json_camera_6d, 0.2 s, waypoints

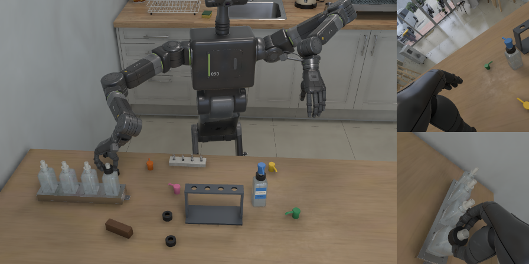R -341 134 1542, 3 82 58, -98 -10 19, 29, tips 15 24 125, 25 68 126, 6 67 125, -10 43 56, -22 42 51. L 416 -100 1565, 2 82 58, -8 -57 82, 96, tips 15 12 123, 21 -106 124, 4 -106 125, -13 -107 122, -28 -104 102. Base. Camera 2014, -2 -82 -57
{"right": {"position": [-0.341, 0.134, 1.542], "rotation": [-0.215, 0.569, -0.794, -0.976, -0.104, 0.190], "gripper": 0.029, "thumb": [0.015, 0.024, 0.125], "index": [0.025, 0.068, 0.126], "middle": [0.006, 0.067, 0.125], "ring": [-0.010, 0.043, 0.056], "little": [-0.022, 0.042, 0.051]}, "left": {"position": [0.416, -0.100, 1.565], "rotation": [-0.997, 0.060, -0.050, -0.075, -0.573, 0.816], "gripper": 0.096, "thumb": [0.015, 0.012, 0.123], "index": [0.021, -0.106, 0.124], "middle": [0.004, -0.106, 0.125], "ring": [-0.013, -0.107, 0.122], "little": [-0.028, -0.104, 0.102]}, "base": [0.000, 0.000, 0.000]}

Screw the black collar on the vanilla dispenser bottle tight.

{"right": {"position": [-0.340, 0.134, 1.542], "rotation": [-0.181, 0.573, -0.799, -0.983, -0.084, 0.162], "gripper": 0.014, "thumb": [0.016, 0.032, 0.123], "index": [0.024, 0.063, 0.125], "middle": [0.006, 0.064, 0.124], "ring": [-0.010, 0.044, 0.056], "little": [-0.021, 0.042, 0.051]}, "left": {"position": [0.416, -0.100, 1.565], "rotation": [-0.997, 0.060, -0.050, -0.075, -0.573, 0.816], "gripper": 0.096, "thumb": [0.015, 0.012, 0.123], "index": [0.021, -0.106, 0.124], "middle": [0.004, -0.106, 0.125], "ring": [-0.013, -0.107, 0.122], "little": [-0.028, -0.104, 0.102]}, "base": [0.000, 0.000, 0.000]}
